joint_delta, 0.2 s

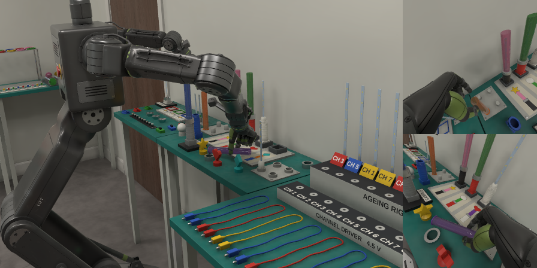R joints 82 46 -117 98 79 -17 30, 466 -113 792, -19 29 -94, 84 54 0, 10, tips 15 29 125, 15 63 126, 7 44 63, -10 41 57, -21 41 51. L joints 86 67 -92 110 63 -53 59, 515 270 944, 1 -21 -98, -100 -5 0, 21, tips 15 -21 125, 16 -71 126, 6 -43 75, -10 -40 66, -21 -39 60. Torso joints 413. Base. Camera -184 -1518 1352, 34 89 -31, 93 -37 -6

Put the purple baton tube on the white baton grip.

R515507504512513486496490t501509498i501492497m500500499r500501499l500501500 Lt500500500i500500500m500500500r500500500l500500500 B500500500
